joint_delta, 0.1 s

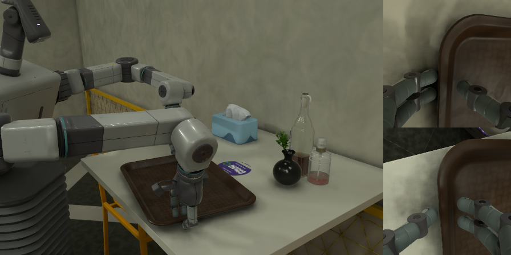R joints 118 36 -100 77 117 -84 -85, 723 -199 24, -19 29 -94, -52 78 34, 22, tips 0 -19 145, 12 20 146, -12 20 146. L joints 123 62 -108 103 -80 63 -18, 624 215 24, 19 -28 -94, 52 -79 34, 22, tips 0 20 145, 12 -19 147, -12 -20 146. Torso joints 87. Camera 882 -898 476, -18 94 -29, 98 18 -2

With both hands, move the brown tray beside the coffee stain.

R498499500499499501500493t500505500i500497500m500497500 L499500500500499499500491t500495500i500505500m500505500
